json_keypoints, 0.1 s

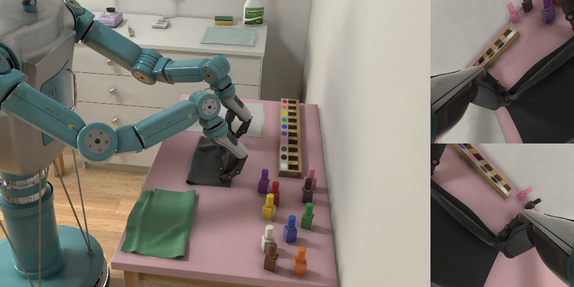R 658 -97 788, -21 0 -98, 98 1 -21, 0, tips 15 36 123, 21 46 124, 5 44 124. L 656 108 788, -21 0 -98, -98 0 21, 0, tips 15 -39 125, 22 -51 126, 3 -46 125. Base. Camera 756 -1247 1560, -10 86 -51, 99 13 3
{"right": {"points": [682.3, -96.9, 905.9, 647.8, -97.3, 790.5, 667.4, -97.2, 786.4], "thumb": [15.4, 36.3, 122.6], "index": [21.5, 46.0, 124.2], "middle": [4.6, 43.8, 123.9]}, "left": {"points": [680.3, 108.0, 905.4, 645.7, 108.2, 790.0, 665.3, 108.3, 785.9], "thumb": [15.0, -39.2, 124.6], "index": [22.3, -50.6, 125.8], "middle": [3.4, -45.7, 125.2]}, "base": [0.0, 0.0, 0.000]}

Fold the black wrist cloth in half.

{"right": {"points": [679.9, -96.5, 906.2, 647.5, -97.0, 790.2, 667.1, -96.8, 786.5], "thumb": [19.8, 67.8, 106.5], "index": [17.2, 23.5, 111.2], "middle": [5.4, 35.1, 117.7]}, "left": {"points": [678.0, 108.0, 906.2, 645.5, 108.2, 790.2, 665.2, 108.3, 786.4], "thumb": [20.5, -77.3, 103.7], "index": [17.6, -23.0, 110.8], "middle": [5.7, -34.5, 117.8]}}
